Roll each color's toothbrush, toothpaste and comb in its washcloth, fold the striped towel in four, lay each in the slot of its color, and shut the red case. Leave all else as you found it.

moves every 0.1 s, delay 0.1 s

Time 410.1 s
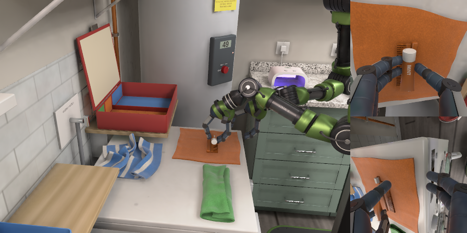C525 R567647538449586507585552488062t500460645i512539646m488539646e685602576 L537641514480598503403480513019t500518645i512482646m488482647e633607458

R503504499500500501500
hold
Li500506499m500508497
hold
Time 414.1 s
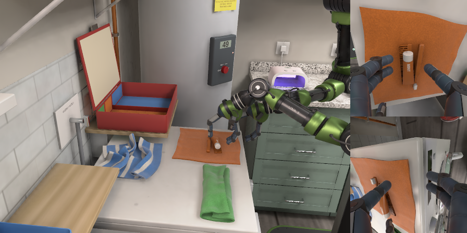C525 R568648538448585507584553488062t500460645i512539646m488539646e686602576 L544638509472596504405472513056t500538645i512464646m488464646e642608451

L523499480501500510500
L522502482501500509500i500498500m500498500
L521507484501500509500t500501500
L521510485501500509500t500501500i500498500
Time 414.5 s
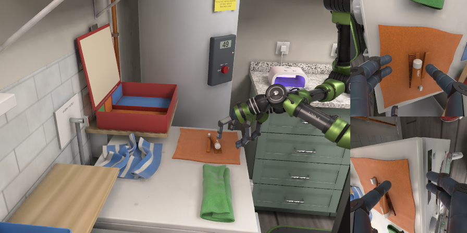C525 R568648538448585507584553488062t500460645i512539646m488539646e686602576 L552638502461592505409461513060t500539645i512462646m488462646e654607441

L522514486501500509500
L523517486501500508500
L523522486501500508500
L522523488501500508500
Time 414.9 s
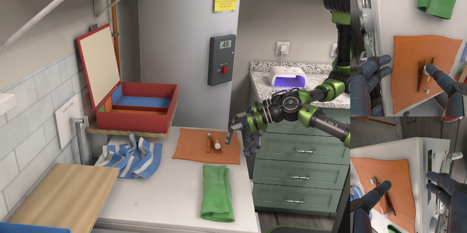C525 R568648538448585507584553488062t500460645i512539646m488539646e685602576 L559644497452588506413452512061t500540645i512461646m488462646e662604431

L515517492501500506500
hold
L502502499
hold
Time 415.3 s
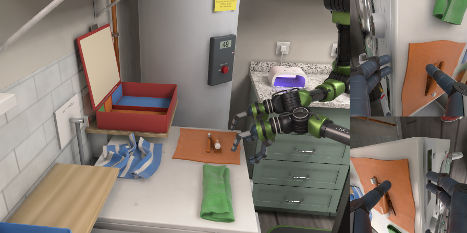C525 R568648537448585507584553488062t500460645i512539646m488539646e685602576 L563648495447585507416447512062t500540645i512461646m488462646e665602427

hold
R501506501 L502506500
R502512501 L503512500
R502516501 L503515500
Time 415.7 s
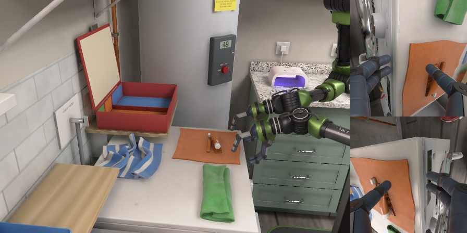C525 R568650538448585507584553488062t500460645i512539646m488539646e686602576 L563650495448585507416447512062t500540645i512461646m488462646e665602426

R502515500 L503514500
R501511500 L502511500
R501508500 L501508500
R500506500 L500506500
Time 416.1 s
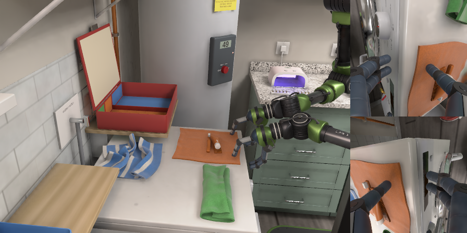C525 R569654538448585507584553488062t500460645i512539646m488539646e685602576 L564654495448585507416447512062t500540645i512461646m488462646e665602426

R501505500 L500505500
R500504500 L501504500
hold
hold
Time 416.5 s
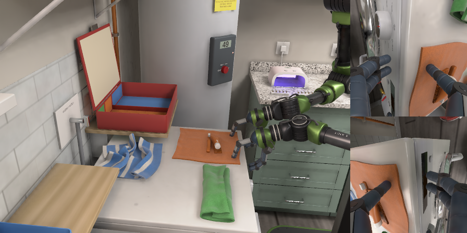C525 R569656538448585507584553488063t500459645i512539646m488539646e685602576 L564656495447585507416447512062t500541645i512461646m488462646e664602426

R501501500
L500501500
Rt500500501 Lm500499501
Rt500501501 Lt500499501
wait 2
R501501500t500502500 L501501499
R502501500 L503501499
R504501499 L504501499
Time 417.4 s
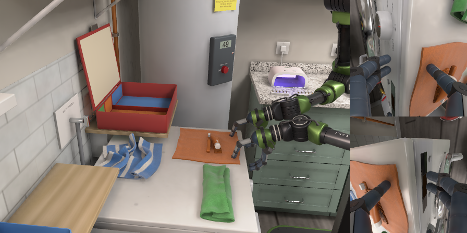C525 R569656538447585507584553488064t500458646i512539646m488539646e685602576 L564656495447585507416447512064t500541646i512461646m488460647e665602426

R506501499t500503500 L505501499501500499500
R507501499 L506501499t500497499
R507501499 L508501499t500496499
R507501499t500504499 L508501499
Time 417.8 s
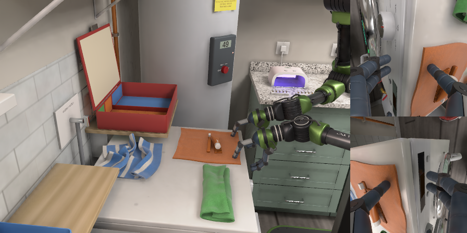C525 R571656538447585507584553488064t500458646i512539646m488539646e686602578 L566656495448585508416447511065t500542646i512461646m488460647e665602425

R508501499 L508501499
R508501499t500504499 L508501498t500496500
R508501499t500504500 L509501498
R508501499 L508501498
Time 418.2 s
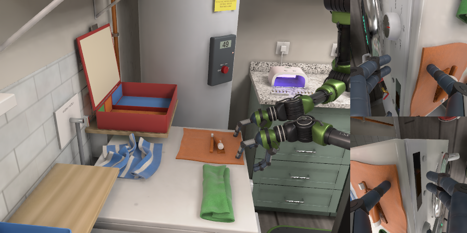C525 R573656537447585507584553488063t500459645i512539646m488539646e687601580 L568656494448585508416447511064t500541645i512461646m488460647e666601422

R508501499 L508502499t500496500
R507501499 L507502499
R507501499 L507502499t500496500
R506502499 L506502499
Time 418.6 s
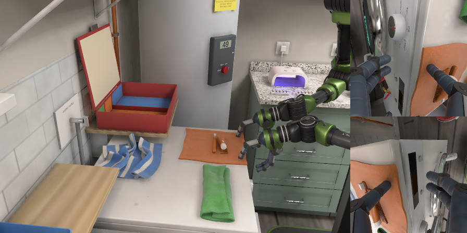C525 R576656537447585507584553488063t500460645i512539646m488539646e687600582 L571656494447585508416447511063t500541645i512461646m488460647e665600420

R505502500 L505502499t500495500
L504501499
R502501500
hold
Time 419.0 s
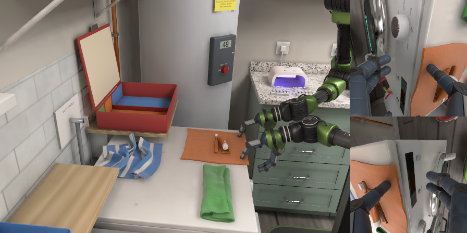C525 R577656536447585507584553488063t500459645i512539646m488539646e687600583 L572656494447585508416447511063t500541645i512461646m488460647e665600419

Lt500495500
hold
Rt500502500 Lt500497500
R501500500500500500500t500505500i500497500m500497500 L499501500500501500500t500495499i500503500m500503499
R501499501t500501500 L498499501t500499500m500503500
R500498501500499501500t500504500 L497498501499500501500t500496500
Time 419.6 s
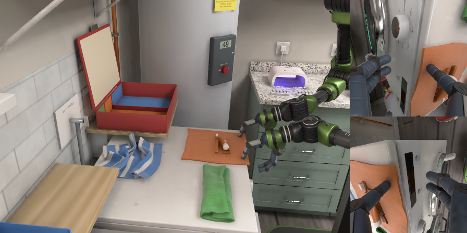C525 R577656536447585507584553488061t500460645i512538646m488538646e687600583 L572656494447585508416447512061t500540645i512463646m488462646e666600419

R499497501t500509499i500494500m500494500 L497497501499500501500t500491499i500506499m500506499
R498497500500500502500t500505500i500495500m500495500 L497497501500500502500t500495500i500505500m500505500
R497497500t500505500i500495500m500495500 L498497501t500495500i500505500m500505500
R497497500500500502500t500501500i500499500m500499500 L498498500501500502500t500500501i500500501m500500501
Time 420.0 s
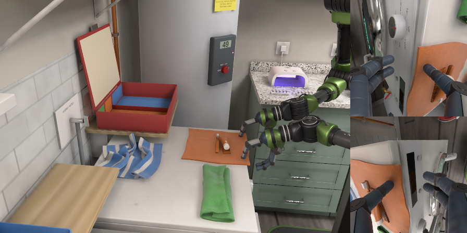C525 R577655537446584507583555489050t500465645i512533646m488532647e688600583 L571655494446584508417445512050t500534645i512468646m488468646e665600420

R497497500500500502500t500505500i500497500m500497500 L498498500t500495500i500503500m500503500
R498498500501500502500t500503500i500497500m500497500 L498498500500500502500t500497500i500503500m500503500
R498499500501500502500t500504500i500495500m500495500 L498498501500500502500t500495500i500505500m500505500
R498499501t500504500i500495500m500495500 L498499501500500502500t500495500i500504500m500505500
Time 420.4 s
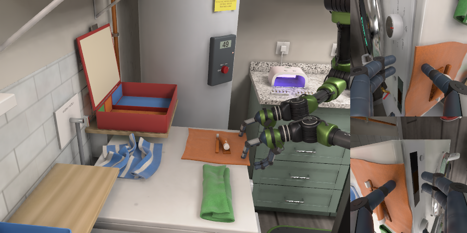C525 R576654537444582508582557489043t500469645i512529646m488529647e688600583 L570654494444582508418443512043t500531645i512471646m488471647e665600420

R498498501500500502500t500504500i500495500m500495500 L497499500i500504500m500505500
R498498501500500502500t500504500i500495500m500495500 L498498500500500502500t500495500i500504500m500505500
R498498500500500502500t500504500i500495500m500495500 L498498500t500495500i500504500m500505500
R498498500500500502500t500504500i500495500m500495500 L498498500500500502500t500495500i500504500m500505500
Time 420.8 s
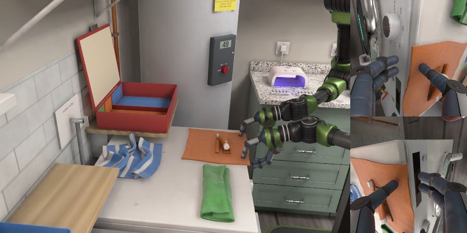C525 R575654537442581508580559489032t500474645i512523646m488523647e688600583 L569654494442581508420442512032t500525645i512475646m488476647e665600420

R498498500t500504500i500495500m500495500 L498499500500500502500t500495500i500504500m500505500
R498498500500500502500t500504500i500496500m500496500 L498498500t500495500i500504500m500504500
R498498500t500504500i500495500m500495500 L498498501501500502500t500495500i500504500m500505500
R498498500500500502500t500504500 L498498501t500496500i500504500m500504500
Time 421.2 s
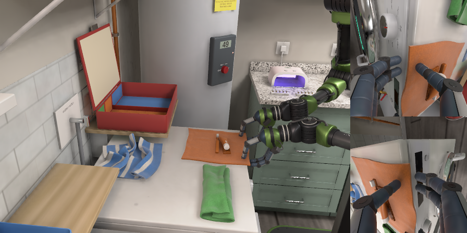C525 R574653537440580508579560489022t500479645i512518646m488518647e688600582 L568653494441580508421440511022t500519645i512480646m488482647e665600420

R498498500501500502500t500504500i500495500m500495500 L498499500500500502500t500495500i500504500m500505500
R498498500501500502500t500504500 L498498500500500502500t500496500i500504500m500504500
R498498500t500504500i500495500m500495500 L498498500500500502500t500495500i500504500m500505500
R498498501500500502500t500504500 L498498500t500496500i500504500
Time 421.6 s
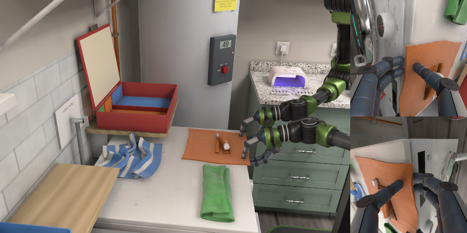C525 R573652537439579508578562490012t500484645i512513646m488513647e687600582 L567652495439579509422438511012t500515646i512485646m488487647e665600420

R498498501t500504500i500495500m500495500 L498498500500500502500t500495500i500504500m500505500
R499498501500500502500t500504500i500495500m500495500 L498498500t500494500i500504500m500505500
R499498500500500502500t500504500i500495500m500495500 L499498500500500502500t500494500i500504501m500501500
R499499500t500504500i500495500m500495500 Lt500494499i500504500
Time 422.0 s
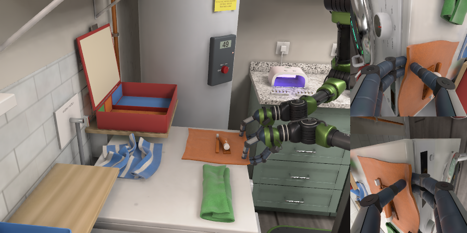C525 R573652537437577508577564490003t500488645i512508647m488508647e688600582 L567652495437577509423437511004t500510646i512488647m488489648e665601421

Rt500504500i500495500m500499500 Lt500493499i500500499
Rt500505500i500500499 Lt500493499i500500499
Rt500505500i500500499 Lt500497499i500502499m500503499
Rt500506500 Lt500494496i500507498m500507497
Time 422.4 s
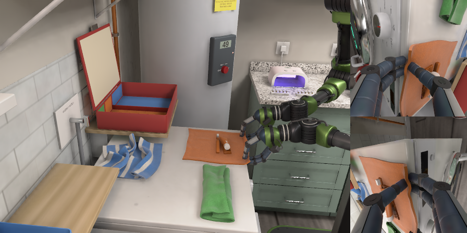C525 R572651537436577508576564490000t500492646i512508647m488509648e687600582 L567651495437577509424436511002t500506646i512487647m488488648e665600421

Rt500506500 L499501500i500508498
Rt500505497i500495498m500494497 Lt500494497
Rt500507496i500492498m500491497
hold
Ri500493498
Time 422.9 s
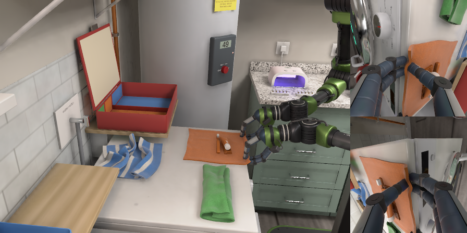C525 R572651537436577508576564490000t500493646i512508647m488509648e687600582 L567651495437577509424436511000t500506645i512488647m488489647e665601421

hold
R499499500500500499500 L499499500
R500495500500500497500 L500495500500500498500
R500492499500500496500 L500492500500500496500
R501491500500501495500 L500490500500500495500
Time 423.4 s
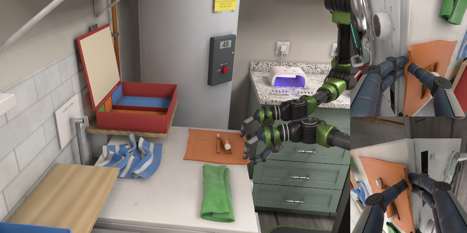C525 R572651537438578508577563490000t500493646i512508647m488508648e688600582 L567651495438578509423437511000t500505645i512489647m488490647e665600421

R500490500499501494500t500508496i500493497m500492497 L500490500500500494500
R500490500499500493500t500509496m500491497 L500490500499500493500m500506498
R499489500499500492500t500510495i500492496m500491496 L499489500499499492500t500494498i500506498
R498489500499500491500t500511495i500491496m500490496 L498489500498499491500t500493497i500507498m500507498
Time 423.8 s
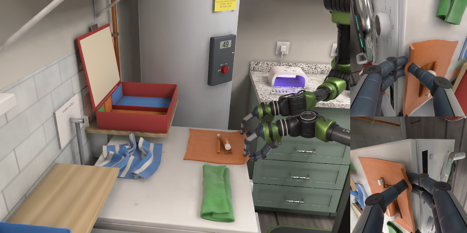C525 R572647537444583508582557489000t500493646i512508647m488508648e688601580 L567647495444583508418444511000t500505645i512489647m488490647e666601422

R495488501499500489500t500512495 L495488501499500490500t500492496i500508497m500508497
R492487501498500488500t500512494i500490496m500489495 L492488501498500489500t500491496
R490487501498500487500t500513494i500489496 L490488501498500487500t500490495i500509496m500509496
R488488501498500487500t500514493i500489495m500488494 L488487501498500487500
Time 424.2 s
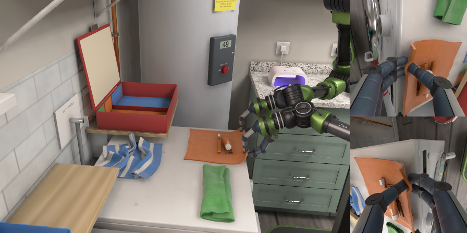C525 R571644537455589506588545488000t500493646i512508647m488507648e685603575 L565644495455589506412454512000t500505645i512490647m488490647e665603428

R487489502498500486500i500488495m500487494 L487488502498500486500t500489495i500510496m500510496
R487490502498500486500t500515492i500487494 L487489502498501486500t500488494i500511495
R488491502498500486500t500516492m500486494 L488491502498501486500m500511495
R488492502499500487500t500517492i500486494 L488492501498501487500t500487493i500512495m500512495
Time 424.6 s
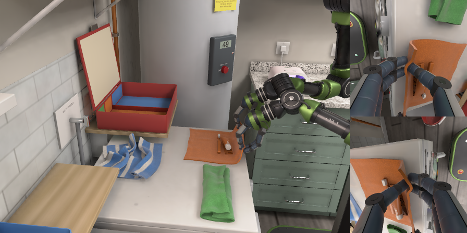C525 R567640538471596504595529487000t500494645i512507647m488507647e676606567 L561640496470595504405470513000t500505645i512490647m488490647e658606438

R488493502499500487500m500485493 L488493501498500487500t500486493m500513495
R488494502499500487500 L488494501498500487500i500513494m500513494
R488494502498500486500 L488494502498500486500t500485492
R488495502498500486500i500486493 L488495502498500486500
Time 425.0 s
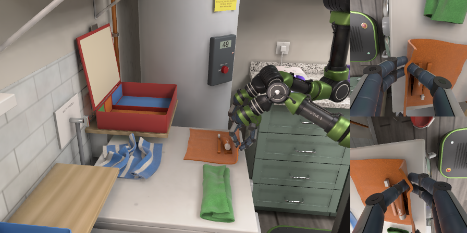C525 R562638539487599502598514486000t500494645i512508647m488508648e664608562 L557638496486599502402486514000t500504645i512490647m488491647e649608446

R488495502498500487500 L487495502498500487500
R488496501498500487500 L487496501498500487500
R488496502498500487500 L488496501498500487500
R488497502499500488500 L488497501498499488500
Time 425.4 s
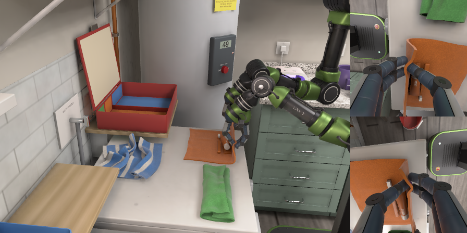C525 R558637539503600500599497486000t500495645i512508647m488508648e652608558 L552637497502600500401503514000t500504644i512490647m488491647e637608453

R488498502499500488500 L488498502499500488500
R488500501499500488500 L488500502499500488500
R488501501498500489500 L488501501499500489500t500486493
R488502502498500489500 L488502501498500489500
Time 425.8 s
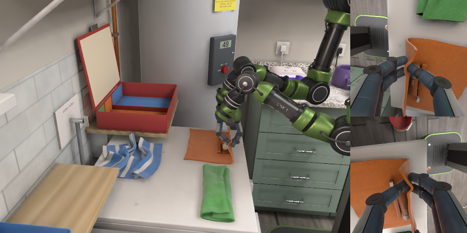C525 R554637540518598498597482487000t500495645i512508647m488508648e640606556 L548637497518598498403518514000t500504644i512490647m488491647e627606459

R488503502498500490500 L488502501498500490500
R488503502499500490500 L489503502498500490500
R489504502499500490500 L489504501499500490500
R490504501499500490500 L490504501499500490500
